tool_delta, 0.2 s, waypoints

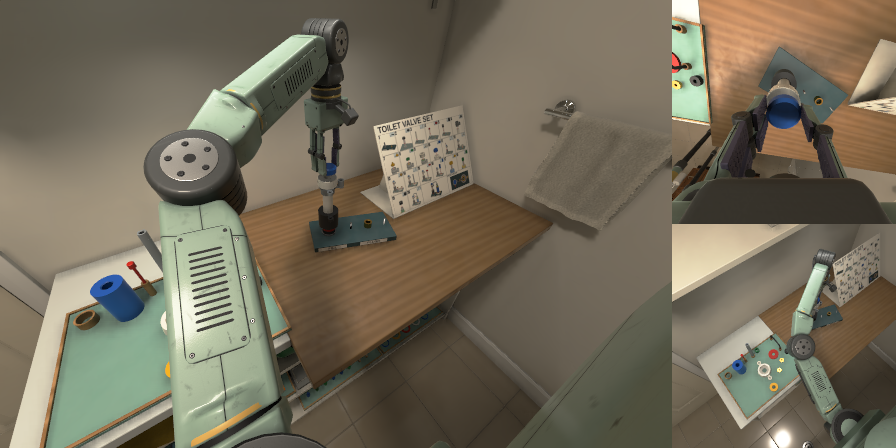R -22 293 585, -1 100 0, 72 1 69, 42. Base. Camera 1342, 0 64 76, 100 0 0

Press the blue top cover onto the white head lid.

R500499501498501500490 B500500500
